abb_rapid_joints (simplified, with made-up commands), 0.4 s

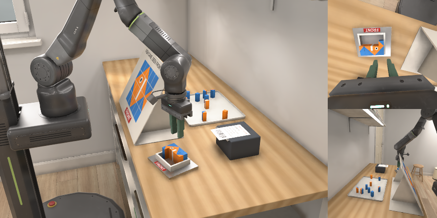R joints 35 47 84 0 48 -55, 449 -355 92, 1 0 -100, -33 94 -1, 26. Torso joints 478. Base. Camera 163 -1298 650, 23 87 -43, 96 -27 -3
MoveAbsJ [35.3,46.6,84.2,0.3,48.3,-55.1], v10, fine, tool0;
g_MoveTo 26.3;
Set_torso [477.8];
Set_base [0.0,0.0,0.0];

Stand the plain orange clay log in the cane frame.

MoveAbsJ [24.1,48.3,76.8,0.4,54.3,-53.3], v300, fine, tool0;
Set_base [-0.1,-0.1,0.0];
